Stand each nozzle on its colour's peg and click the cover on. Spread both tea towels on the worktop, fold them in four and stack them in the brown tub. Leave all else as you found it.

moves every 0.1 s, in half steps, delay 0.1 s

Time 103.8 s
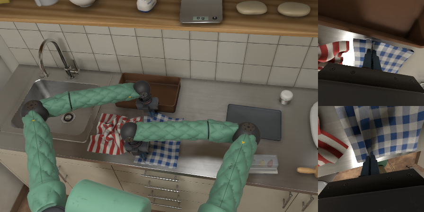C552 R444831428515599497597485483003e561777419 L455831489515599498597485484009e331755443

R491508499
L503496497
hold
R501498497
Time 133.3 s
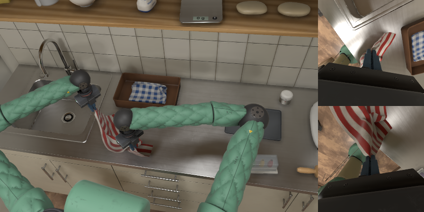C552 R448784416499600500571500571003e576742412 L391784469500600501570500571003e282738404

R599442474499468498500 L525442413498470501500e497476492
R599442474499468498500 L526442410497468499500
R597442475499470498500 L527442412499470498500
R597442475497470499500e583472422 L525442413500470500500
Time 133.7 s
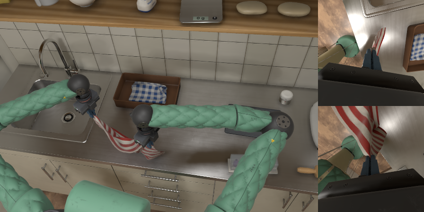C552 R468773411500600501554500584003e593740399 L396772451500600500553500585003e281733401

R600440476498468501500e584454407 L525442413498470501500
R599440474500468500500e580470408 L527440412498468501500
R596442473500470500500e567498419 L527442412498470501500
R589448475499472498500e562494421 L523446420500472500500
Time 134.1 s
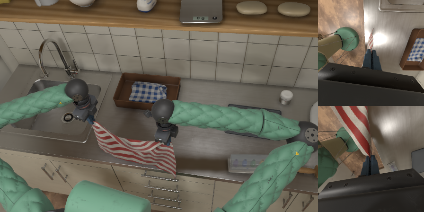C552 R488761406500600500533500594003e610733380 L401761434500600500533500594003e282727400

R574458483499476498500e551476423 L519456434500476500500
R551468489499484498500e533476444 L514470455497484499500
R526482491500492500500 L508482474497492499500
R509492497500496500500
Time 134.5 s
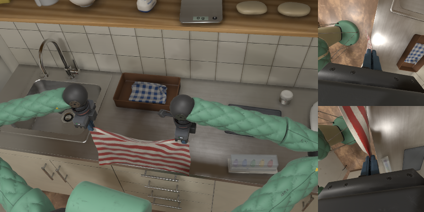C552 R501753403500600500520500598003e618729368 L404753422500600500519500598003e283722400

hold
hold
hold
hold
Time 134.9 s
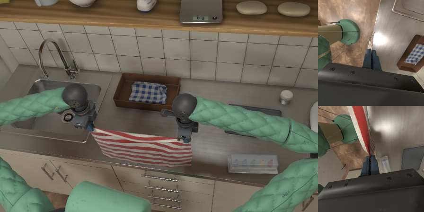C552 R502753403500600500519500598003e618729368 L404753422500600499519500598003e283722400

hold
R501498496 L502496495
R501498496 L502496495
hold
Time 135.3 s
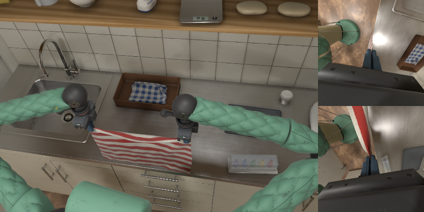C552 R502753403500600500519500598003e618729368 L404753421500600500519500598003e283722400

hold
hold
R505520520 L505520520
R511544543 L509544544
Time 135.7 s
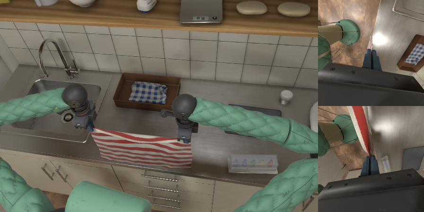C552 R502754404500600500519500598003e618730368 L404754423500600500519500598003e283723400

R515566567 L513568567501498502500e518524532
R517576579 L515576579e523522534
R518576583500500500500 L518576583501500502500
R519576584498500501500 L517574585498500501500
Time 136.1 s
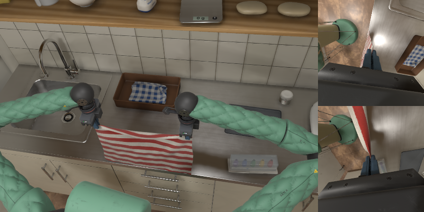C552 R504767418500600499519501598003e618740371 L407767436499600499518501598003e287728406

R520570586498500501500e491542522 L518570587498500501500
R518572587498500501500 L518570587498500501500
R519572584498500501500 L518572583498500501500e540528548
R518578583498500501500 L518578583498500501500e542526547
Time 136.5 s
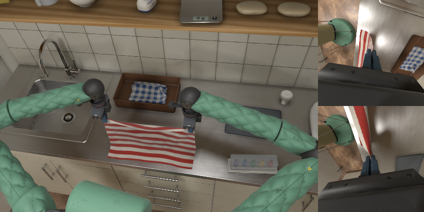C552 R508783436499600496519504598003e616748376 L410783455499600496518504598003e293733415

R518578581498500501500 L516580581498500501500e541530545
R517582579498500501500 L518582581498500501500e546534547
R516584575498500501500 L516582577e546536546
R515586573498500501500 L515584573498500501500e547536545
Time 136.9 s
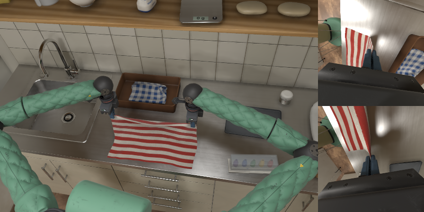C552 R512800453499600494519507598003e612757381 L413800472498600494518507598003e301739423

R514588569498500501500 L514588569e549536542
R515590567498500501500 L512590566498500501500e551538542
R514584563498500501500 L514584563497500499500
R512572557498500501500 L513572557496500499500
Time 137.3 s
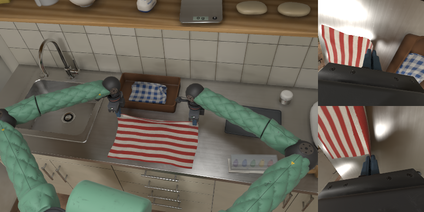C552 R515821469498600490519510598003e607765387 L416821488498600491518510598003e309746430

R510564552498500501500 L511564551496500501500
R509554544496500501529e465526533 L511554545498500501529
R507530527 L507530527
L503508508500500500500
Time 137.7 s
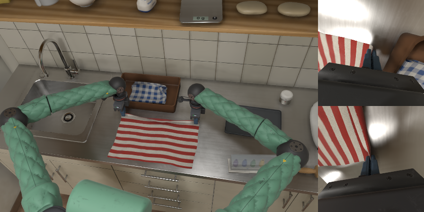C552 R516833479497599487519513597004e603770391 L418833498498599488518512598030e315751435

hold
L501494496
hold
hold
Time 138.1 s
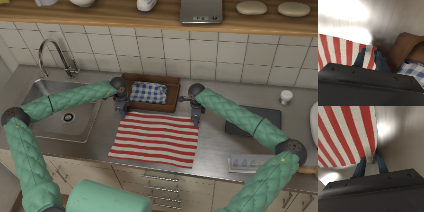C552 R516833478497599488519512597032e603770391 L418832497497599488518512598032e316751435

hold
hold
hold
hold
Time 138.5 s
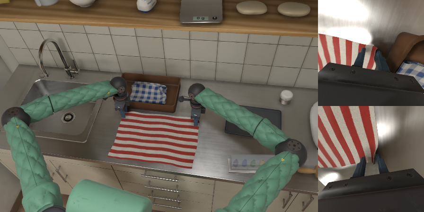C552 R516833479497599488519512597032e603770391 L418833498497599488518512598032e316751435

hold
hold
R500498500 L500498500
hold
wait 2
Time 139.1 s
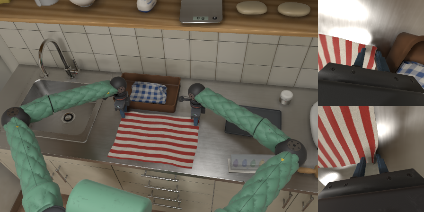C552 R516833479497599488519512597032e602770391 L418833498497599488518512598032e316752435

R501466497 L501466497
R501432497 L501432497
R499400498 L501400497
R499394496e492458513 L502394495e510460503
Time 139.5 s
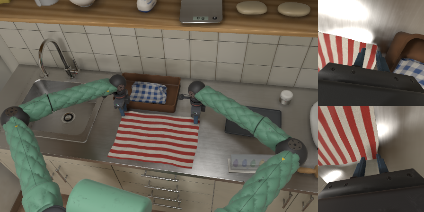C552 R516822479497599488519512597032e603765391 L418822498497599488518512598032e314747434

R498400488500506500500 L513402495500506500500
R497420480499512498500 L530420494500512500500
R495454468501522497500 L553452488500524500500
R494482458501532497503 L572480483501534497503
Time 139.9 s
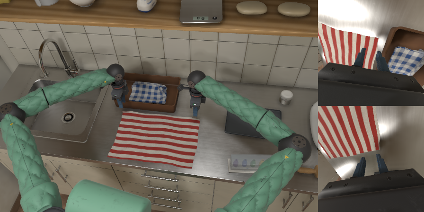C552 R516806476498599488524512596032e605758390 L422806497497599489524512596032e318740435

R492498448502538499500 L584496479501538497500
R492498446502540499500e514504480 L586498480501538497500e572500536
R491498444501540497500e517498481 L586498479501538497500
R489498444499538498500 L582498480501538497500
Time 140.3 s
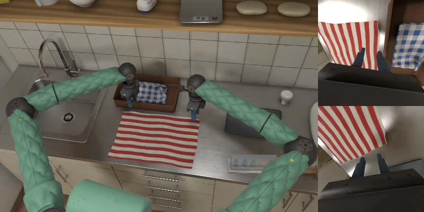C552 R514806467496600491549510587035e609757385 L438806494496599490548511587035e329740441

R487498445499538498500 L584498479503540497500
R489496449502538499500 L583496482503538497500e579502532
R490500446501538497503 L582500480501538497503
R489498444501538497500 L586500479501540497500
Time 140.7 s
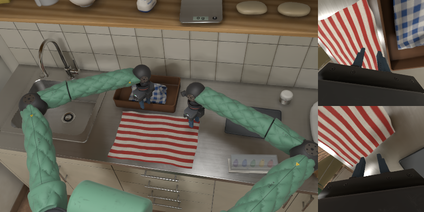C552 R512806455495600493574508567037e613757380 L458806490495600493573509568035e343739447

R487500445501538497500 L586502479501540497500
R489498449501538497500 L584498481501538497500
R488498447501538497500 L583498482503538497500
R488498447502538499500 L581498482503538497500
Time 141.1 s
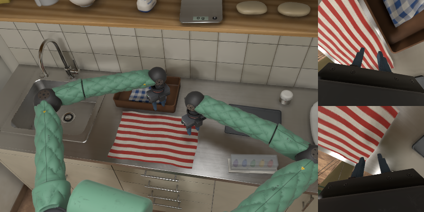C552 R510807444496600496589506545038e616757376 L476806486495600495589507545038e358741451

R487498445502538499500 L582500480501538497500e579508515
R487498445501538497503 L582498480501538497503
R488498447501538497500 L582498480501540497500
R488500447501540497500 L581500482501540497500
